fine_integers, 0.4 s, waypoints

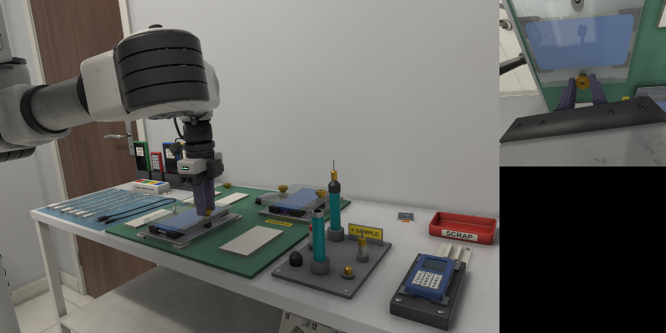R 558 -168 916, 1 1 -100, 100 0 1, 25. Base. Camera -69 -634 1169, 86 47 -21, 46 -88 -8
55769,-16758,91557,-22186,-22222,-185,2541,0,0,0

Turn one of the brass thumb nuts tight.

55769,-16762,91579,-29578,-10326,-103,39,-8,0,0
